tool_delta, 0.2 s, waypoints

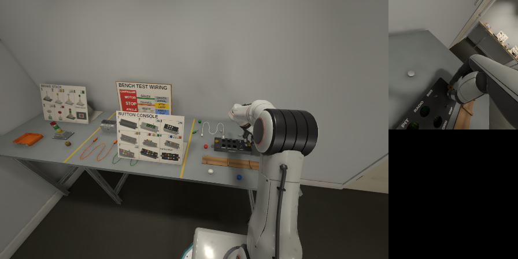R 365 653 611, 2 100 0, 100 -2 5, 6, tips 17 46 177, 23 83 178, 10 64 98, -14 59 89, -31 57 80. Base. Head 8 41. Camera 1578, 0 66 75, 100 0 0

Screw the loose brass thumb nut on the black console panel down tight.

R501500500500500500496t507500499i499502499m500500499r500500500l500500500 B500500500 E499500
